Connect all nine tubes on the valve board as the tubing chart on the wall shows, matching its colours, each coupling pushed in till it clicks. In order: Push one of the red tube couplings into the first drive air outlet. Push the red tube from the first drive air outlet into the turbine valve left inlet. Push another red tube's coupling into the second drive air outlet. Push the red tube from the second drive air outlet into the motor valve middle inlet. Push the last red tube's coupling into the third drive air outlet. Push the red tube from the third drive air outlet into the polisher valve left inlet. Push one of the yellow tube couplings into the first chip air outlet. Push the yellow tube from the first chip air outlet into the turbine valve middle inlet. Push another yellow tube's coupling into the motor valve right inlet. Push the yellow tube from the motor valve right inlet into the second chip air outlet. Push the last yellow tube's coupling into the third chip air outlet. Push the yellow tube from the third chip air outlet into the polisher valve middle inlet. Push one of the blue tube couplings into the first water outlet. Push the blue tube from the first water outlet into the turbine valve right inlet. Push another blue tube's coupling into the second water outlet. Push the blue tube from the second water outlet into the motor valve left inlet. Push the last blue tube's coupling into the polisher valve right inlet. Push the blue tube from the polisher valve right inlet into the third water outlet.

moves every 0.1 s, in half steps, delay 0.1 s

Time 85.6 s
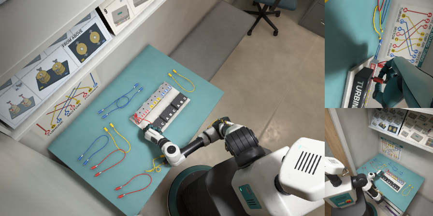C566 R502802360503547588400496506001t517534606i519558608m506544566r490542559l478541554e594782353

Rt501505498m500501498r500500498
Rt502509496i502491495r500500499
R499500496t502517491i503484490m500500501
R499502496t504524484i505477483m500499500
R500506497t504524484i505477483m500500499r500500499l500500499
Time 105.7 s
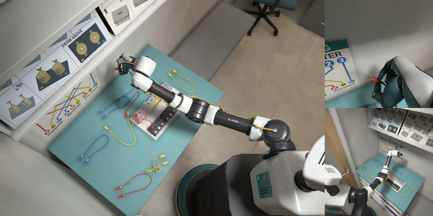C566 R459744410449585489480500598002t518534606i518557608m507544567r490542559l479541554e553740357

R486480424502456499500
R488474410502448499500
R488472397504440502500
R491468388505434503500t500504498i501496498m500500499
R498470384509430505500t500505498i501495497r500500499l500500499
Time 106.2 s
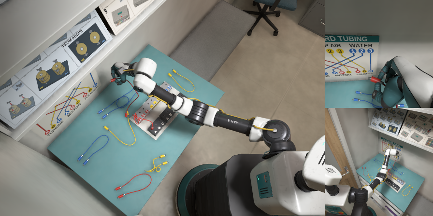C566 R456739391457586472444499583002t518534606i518557608m507544567r490542559l479541554e553742355

R504470385509430508500i501494497m500501498r500501498l500501498
R509472386510430510500t501506498m500501498
R515472384510430513500t501506497i501494497m500501498r500501498
R521476381508432514500m500500498l500500499
R525478383510432515500
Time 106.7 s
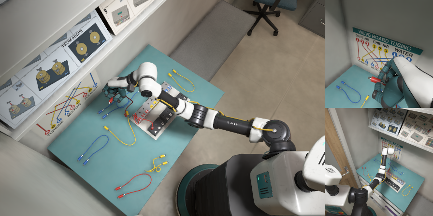C566 R457733362472586458408488537001t518534606i518557608m507545564r490543557l478542552e553744352

R531480384508432517500
R537480385508432519500
R543480390506432521500
R550480395506434521500
R557482404506434523500
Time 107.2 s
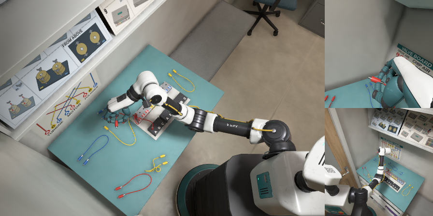C566 R464729337484587453404474486001t518535606i518557608m507545563r490543556l478541551e552747348

R560484415504436525500
R561488435504442525500
R561492452506446523500
R561498470506452523500
R559506484506456523500
